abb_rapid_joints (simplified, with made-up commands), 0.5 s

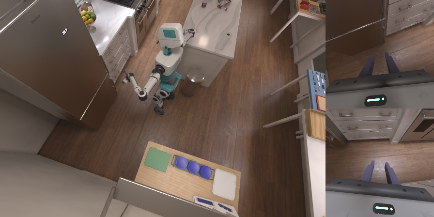R joints 107 100 -113 133 -116 62 -140, 413 -398 220, 52 0 -85, 0 -100 0, 40. L joints 66 100 -76 133 66 -54 41, 411 399 219, 52 -1 -85, -1 -100 0, 40. Torso joints 379. Base. Camera -388 1033 1704, 13 -36 -92, -85 -51 8
T_ROB_R: MoveAbsJ [107.2,99.6,-113.2,133.1,-115.6,62.2,-140.4], v10, fine, tool0;
T_ROB_R: g_MoveTo 39.9;
T_ROB_L: MoveAbsJ [66.2,100.2,-76.4,133.1,65.9,-54.4,41.2], v10, fine, tool0;
T_ROB_L: g_MoveTo 39.8;
Set_torso [378.7];
Set_base [0.0,0.0,0.0];

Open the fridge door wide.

T_ROB_R: MoveAbsJ [107.3,99.8,-113.2,133.4,-115.8,62.2,-140.4], v500, fine, tool0;
T_ROB_L: MoveAbsJ [66.2,100.2,-76.4,133.2,65.9,-54.4,41.2], v400, fine, tool0;
Set_base [42.0,6.8,18.5];
